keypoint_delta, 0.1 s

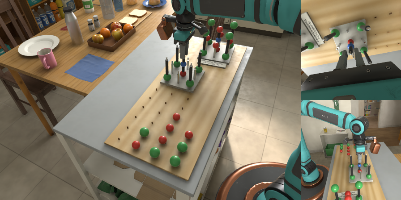R 105 546 837, 0 100 0, -48 0 -88, 23. Camera 689, -5 69 72, 100 7 0

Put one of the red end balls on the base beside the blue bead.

R497456483508501516491501486
